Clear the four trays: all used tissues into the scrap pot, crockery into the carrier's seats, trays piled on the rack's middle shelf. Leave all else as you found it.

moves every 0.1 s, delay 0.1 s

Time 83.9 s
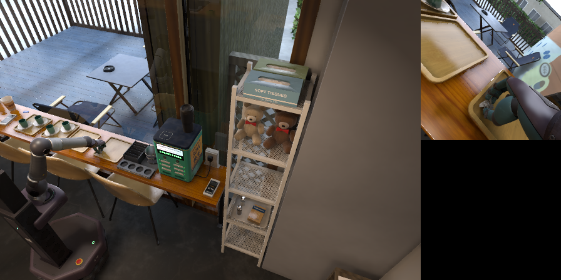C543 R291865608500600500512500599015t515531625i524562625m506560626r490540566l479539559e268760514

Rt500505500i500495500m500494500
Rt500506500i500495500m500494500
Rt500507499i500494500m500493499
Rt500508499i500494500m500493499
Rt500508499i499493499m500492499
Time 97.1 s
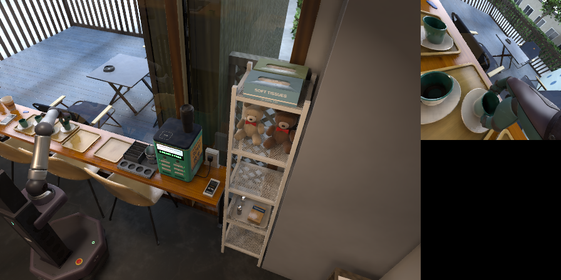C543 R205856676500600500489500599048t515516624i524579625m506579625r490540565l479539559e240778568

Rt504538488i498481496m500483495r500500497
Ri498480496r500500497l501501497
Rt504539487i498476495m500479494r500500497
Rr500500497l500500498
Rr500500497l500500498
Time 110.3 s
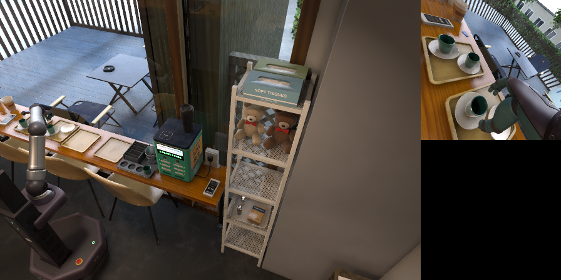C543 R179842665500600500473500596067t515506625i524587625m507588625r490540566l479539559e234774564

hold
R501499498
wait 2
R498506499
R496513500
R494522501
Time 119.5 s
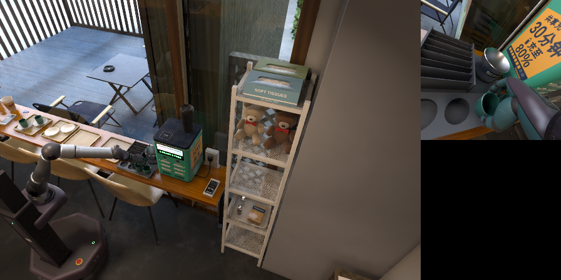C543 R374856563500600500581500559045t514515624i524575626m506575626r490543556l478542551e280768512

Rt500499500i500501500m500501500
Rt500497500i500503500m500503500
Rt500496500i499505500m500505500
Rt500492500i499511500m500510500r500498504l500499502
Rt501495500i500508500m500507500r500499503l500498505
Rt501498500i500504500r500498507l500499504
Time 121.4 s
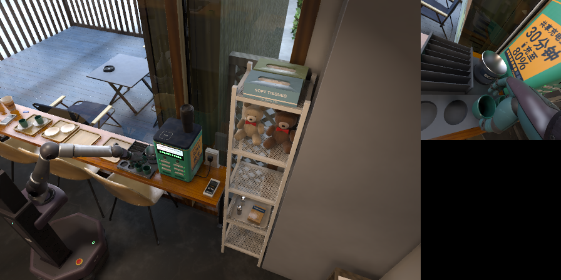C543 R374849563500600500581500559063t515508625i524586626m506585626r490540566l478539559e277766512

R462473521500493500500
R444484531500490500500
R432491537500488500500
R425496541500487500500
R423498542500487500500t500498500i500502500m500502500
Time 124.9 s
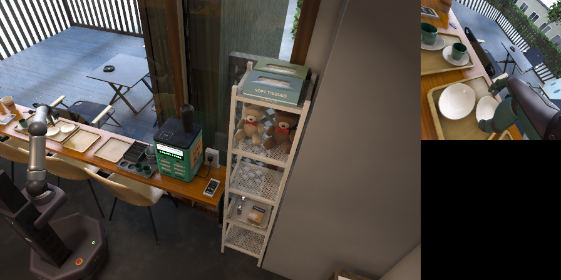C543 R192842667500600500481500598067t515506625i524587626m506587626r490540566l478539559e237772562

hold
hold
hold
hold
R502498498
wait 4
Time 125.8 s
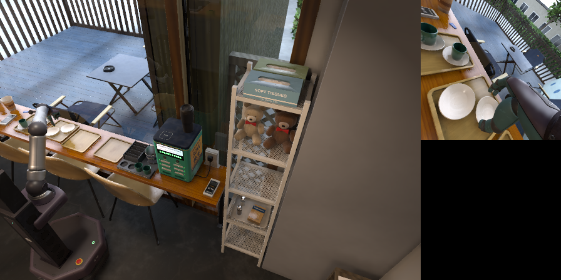C543 R192842667500600500481500598067t515506625i524587626m506587626r490540566l478539559e237772561

R501499499 B500503500
B501512500
B503526500
B505540500
R498501500 B506550500
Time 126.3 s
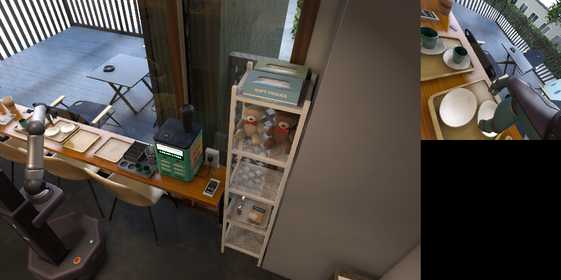C543 R184842671500600500481500598067t515506625i524587626m506587626r490540566l478539559e228772566

B507556499
B507560499
B507561500
B507557500
B507551500
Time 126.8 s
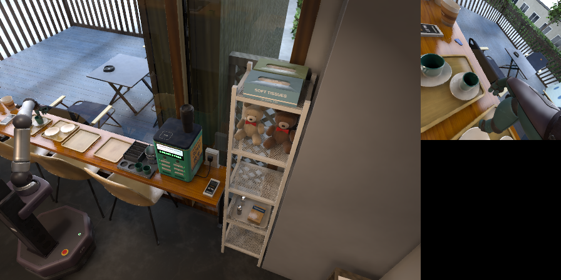C543 R154842687500600500481500598067t515506625i524587626m506587626r490540566l478539559e199772582

B505542500
B504531500
B502517500
hold
hold
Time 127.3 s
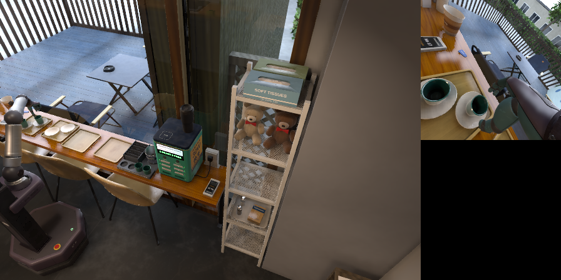C543 R142842694500600500481500598067t515506625i524587626m506587626r490540566l478539559e187771588

hold
hold
hold
hold
hold
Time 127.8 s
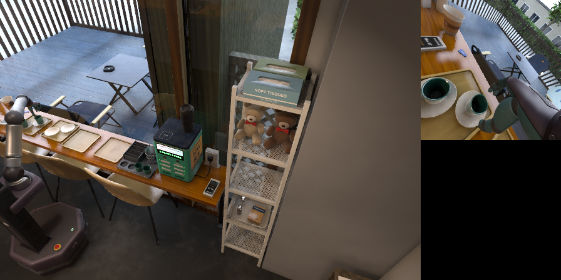C543 R142842694500600500481500598067t515506625i524587626m506587626r490540566l478539559e187772588

R498505500
R495512502
R493522503
R492527504
R494531502
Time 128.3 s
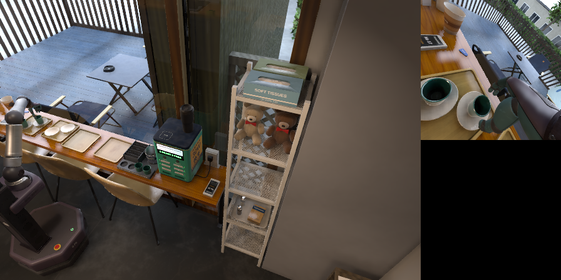C543 R140848695500600500481500598067t515506625i524587626m506587626r490540566l478539559e186774591

R497530501
R499521500
hold
hold
Rt500506500i500496500m500494500
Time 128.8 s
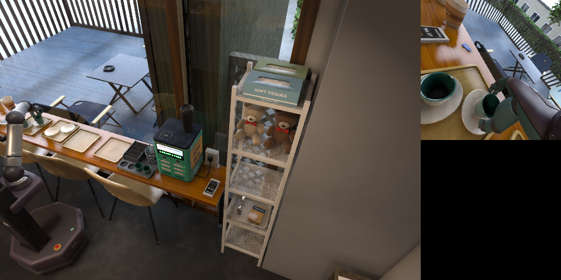C543 R139856696500600500481500598067t515506625i524587626m506587626r490540566l478539559e184776593

Rt500512500i500490500m500488500
Rm500488500
Rt500499500i500490500m500494500
Rm500500499
Rt501514498i499494499m500493498r500500499l501500499
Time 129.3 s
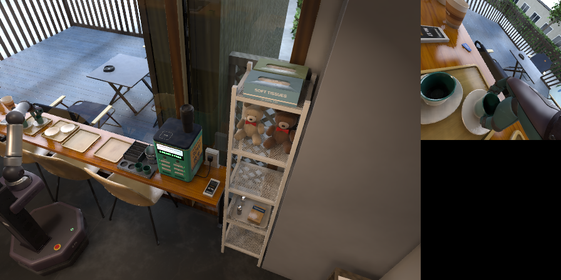C543 R140856696500600500481500598051t515511625i524575626m506577626r490540566l478539559e184776593

Rt503534492i499490497m499486495r500500497l501500497
Rt504544486i498483495m499481493
Rt503541487i498482495m499480493r500500497l501500497
Rt503541487i498479495m500477493r500500497
Rl500501498
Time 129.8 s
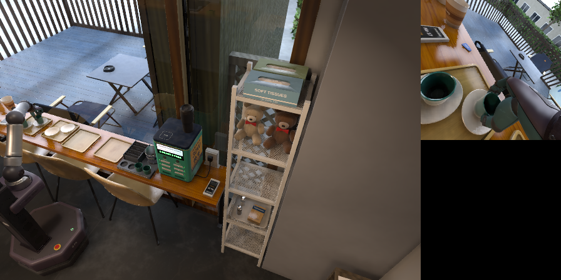C543 R140856696500600500481500598045t515516624i524575625m506576625r490540562l479539555e184776593

Rt503538488i498481495m500479493r500500497l500500498
Rt503533491i498485497m500482495l500500498
Rt502525495i498489498m500486497r500501497l500501498
Rt501517497i499493499m500490498l500501498
R501497498t501515498i499493499m499491498r500501498
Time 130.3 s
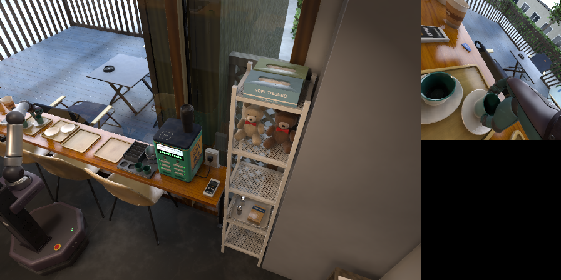C543 R140856696500600500481500598046t515515624i524575625m507577626r490541558l479540552e184776593

R501488498t501514498i499494499r499501498l500501499
R501476498t502521497i499491499m500488497
R503462498t503531493i498486497m500483495r499502499
R508454495500501500500t504542487i498481495m500478492
R522457486500504500500r500501500
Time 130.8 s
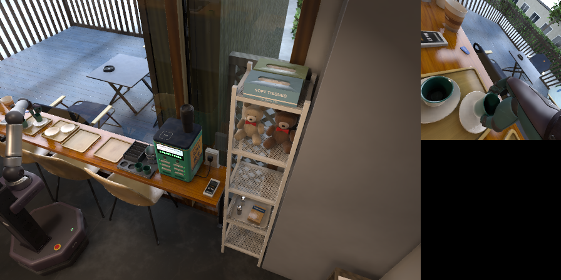C543 R140846695500600500481500598045t515515624i524575625m506576625r490543556l478541551e185773591

R539467477500507500500i498481496
R557480467500509500500t503539488i498482496m499479493
R569490460500511500500t503535490i498484497m499481494
R576495455500512500500t503530492i498486497m499483495e521473448
R579498453500513500500t502525495i498489498m499485496e517476447
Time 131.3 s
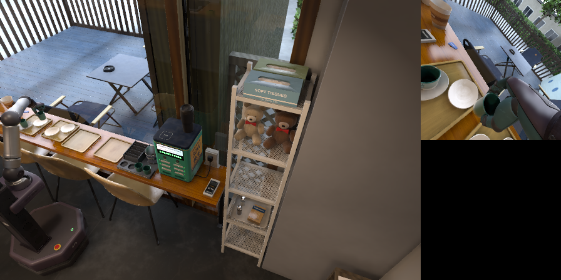C543 R162838683500600500493500600045t515515624i524575625m506576625r490543556l478541551e192763574

R580498453500514500500t502522496i498490498m500487497e513480448
R580499453499514500500t501520497i499491499m500488497
R580499453499514500500t501519497i499492499
R580499452499513500500t502523495i499491498m500487496
R580499452500513500500t502529494i499488498m500485496
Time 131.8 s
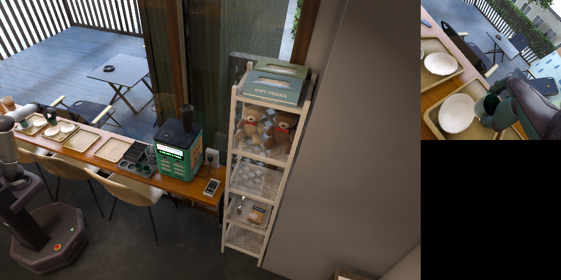C543 R193838665500600500512500599046t515514624i524575626m506576626r490543556l478541551e195756554

R580499453500513500500t503533492i498486497m500483495
R580498453500513500500t503537489i498484496m499481493
R580498453500514500500t503536490
R580498453500514499500
R580499452500514499500t503534491m500481494
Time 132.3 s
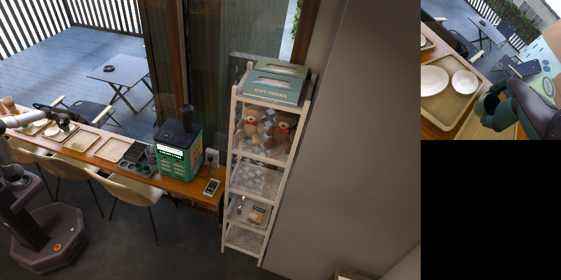C543 R225838646500600500530500595045t515515624i524574625m506575625r490543556l478541551e192753542

R581499452499513499500t502531492i498486497m500483495
R580499452499513500500t502529494i498488498m500485496
R580498453500513500500t502526494i499489498m500486496
R580499453500513500500t502524495i499490498
R580499453500513500500t501523495m500487496
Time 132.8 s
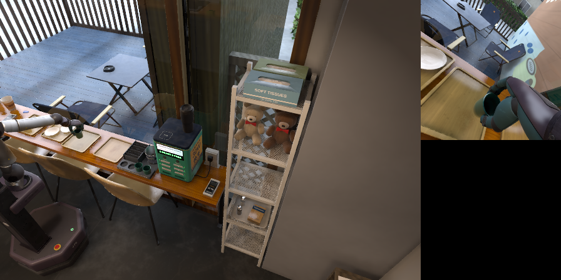C543 R257837628500600500547500588046t515515624i524575626m506576626r490543556l478541551e194753539

R580499453500514500500
R580499452500514500500t502526495i498489498m500485496e530506498
R580499452500514499500t502530493i498487497m500484495
R580499452500513499500t502533492i498486497m499482494
R579499453500513499500
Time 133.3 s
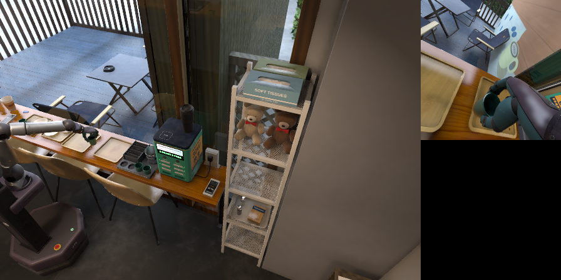C543 R289837609500600500562500578045t515515624i524574625m506576625r490543556l478541551e206756539

R579499453500513500500
R579498453500514500500
R579499453500514500500t503532492
R579499453500514499500
R578500454500513499500t502531493m500483495
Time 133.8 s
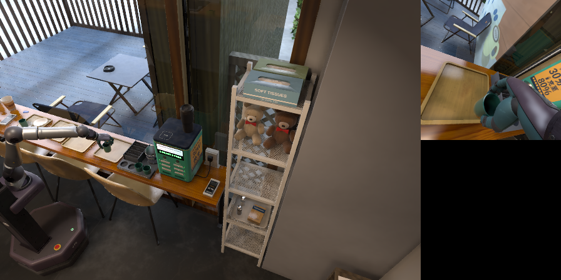C543 R321837591499600500576500565045t515515624i524574625m506575625r490543556l478541551e223763538

R576501455499512499500
R571503457499509499500
R565505461500507499500t502529494i499488498m500484495
R560508464
R553509468t502528494m500485495
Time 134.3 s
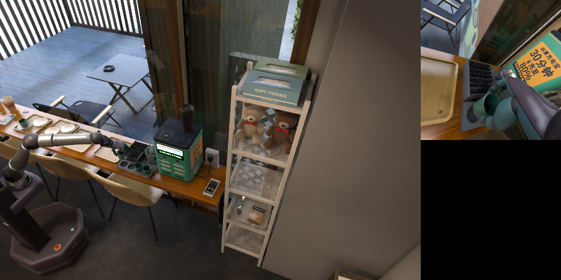C543 R349839574499600500583500555045t515515624i524574626m506575625r490543556l478541551e242777537

R537508476
R521504486
Rt502527495i498489498
hold
hold
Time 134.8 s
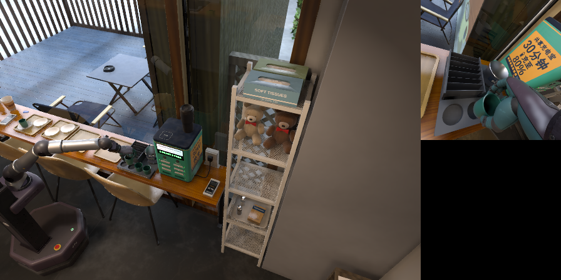C543 R359841568500600500584500555046t515515625i523574626m506575625r490543556l478541551e250786536

Rt502528494
Rt502529493i499488497
hold
Rt502531493i499487498m500484495
Rt502533491i499486497m500482494
R498498500
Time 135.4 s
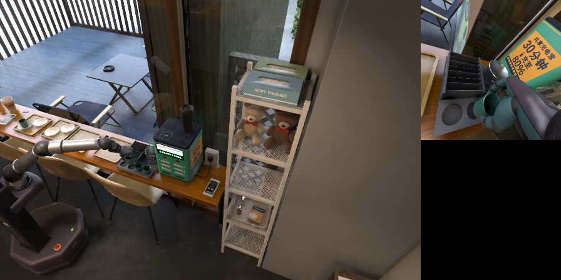C543 R359841568500600500584500555045t515515625i524574626m506575625r490543556l478541551e250786536

R497498501t502532492m500483494
Rt502530493i498487498m500483495
Rt502529493i498488498m500484495
Rt502527494i498489498m500485495
R499499499t501525495i498490498m500486496
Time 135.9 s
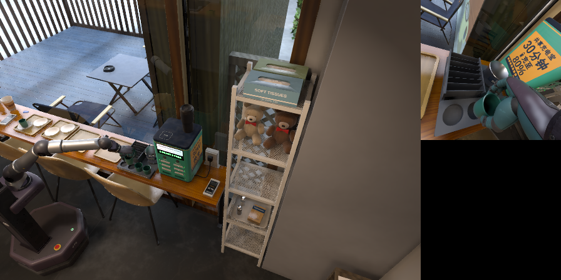C543 R359841569500600500584500555046t515515625i524574626m507576625r490543556l478541551e250786536

Rt501524495
Rt501523496i499491498m500487496
R499502500
R500509500t502526495i499490498m500486496
R501518501t502529494i498489498m499485495
R501525501t502531493i498488498m499484495
R501528500t503532492m499483494
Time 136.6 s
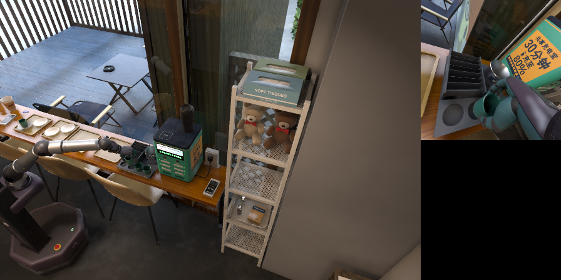C543 R359845569500600500584500555046t515515625i524574625m506575625r490543556l478541551e251787536

R500527500i499487497
R499524500t502530493
R498521500
R499515500
Rt502529494i498489498m500484495
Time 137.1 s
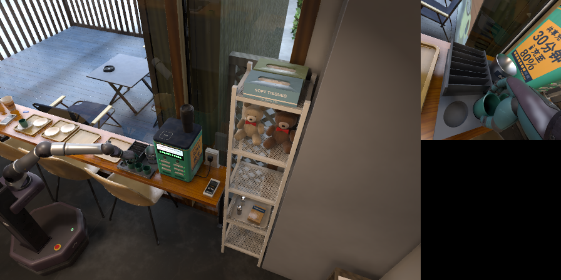C543 R359855569500600500584500555045t515515625i524574625m506575625r490543556l478541551e252789536

R499503500t501515498i499494499m500492498
Rt500500499i501500500m500499500
Rt500498500i500502500m500502500
Rt500497500i500504500m500504500
Rt500492500i500511500m500510500r500499502l500499501
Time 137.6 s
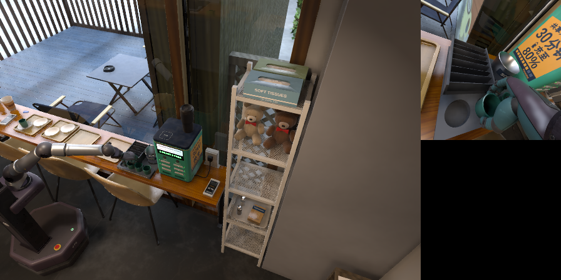C543 R359857569500600500584500555050t515512624i524576626m506577625r490543556l478541551e252789536

R499499499t500494500i500510500r500500504l501497503
Rt500498500i500506500m500505500r500499504l501498505
Rr500497504
Rr500498504l500500502
Rt500501500i499502500r500499505l500500502
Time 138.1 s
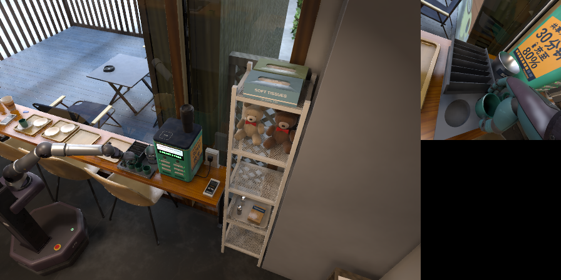C543 R359857569500600500584500555063t515507624i524585626m506586625r490540562l479539556e252789536

hold
Rl501500502
Ri499502499
Rl500500502
hold
R499494499
R499485499i499503500
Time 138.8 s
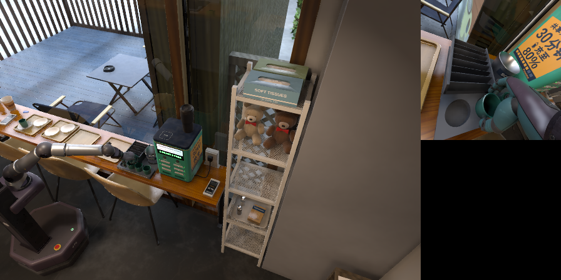C543 R359857569500600500583500555063t515507624i524584625m506586625r490540566l478539560e252789536

R499473500
R497462501
R486461506500498500500i501500500
R469467513500496500500i501499500
R450478522500493500500
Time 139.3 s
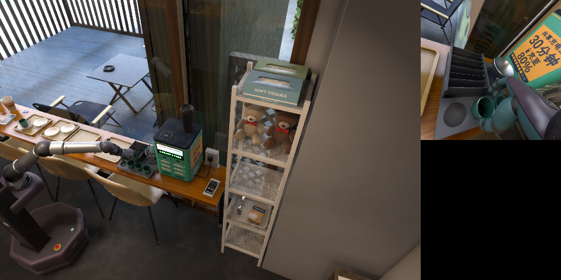C543 R357846570500600500583500556064t515507624i523587625m506586625r490540566l478539560e248784536

R434487529500490500500e455455494
R424493534500488500500t500498500i500501500m500502500e451456494
R419497535500488500500e449460494
R417498537500487500500
R416499537500487501500
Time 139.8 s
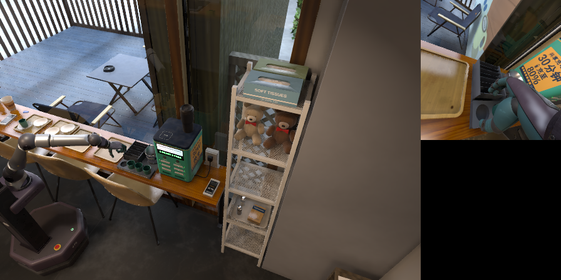C543 R331841582501600500575499567066t514506624i524587625m506587625r490540566l478539560e229767534

R416499536499487501500
R417500536500488501500
R417500537500488501500
R417500537500487500500
R417500537500487500500
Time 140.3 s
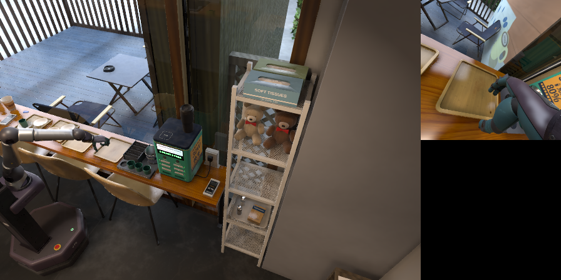C543 R299841598500600500562500578067t514506624i524587625m506588625r490540566l478539560e210757535

R417499536500487500500
R418500536500488501500
R418500536500487501500
R418500536500487501500
R418499536500487500500
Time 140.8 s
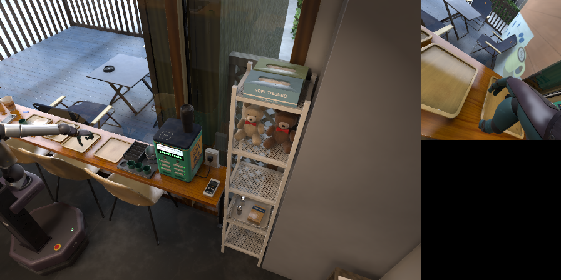C543 R266841613500600500547500588067t514506624i524587625m506588625r490540566l478539560e193753535

R418499536500488500500
R418500536500488500500
R418500537500487501500
R418500537500487501500
R418500536500487501500
